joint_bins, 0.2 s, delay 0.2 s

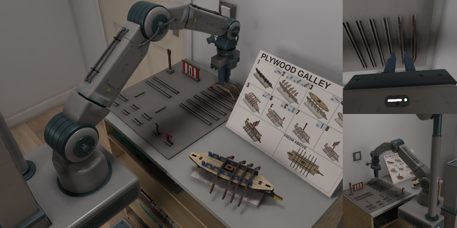R joints -3 49 -7 70 6 62 89, 697 -8 91, 0 0 -100, 100 -5 0, 20. Torso joints 528. Base. Camera -158 -674 840, 50 58 -65, 73 -68 -5

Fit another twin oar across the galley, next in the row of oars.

127 128 128 129 127 126 128 46 128 128 128 128
